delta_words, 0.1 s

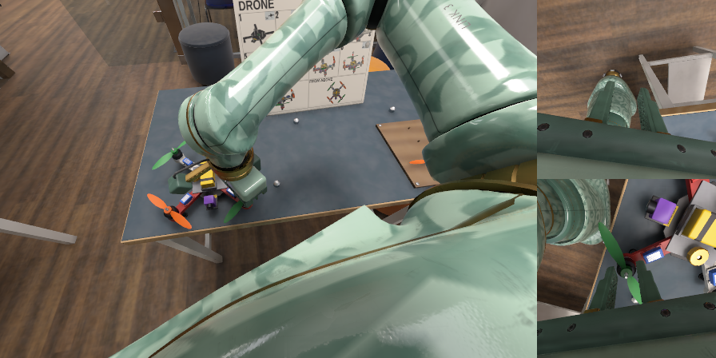R -56 361 163, 0 100 -1, -68 1 73, 27. L -490 313 -10, 0 100 0, 23 0 97, 33. Base. Head -29 60. Camera 435, 0 87 50, 100 0 0

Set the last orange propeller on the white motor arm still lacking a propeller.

R right 13 up 26 away 10 cw 1 L right 0 B500500500 E501500
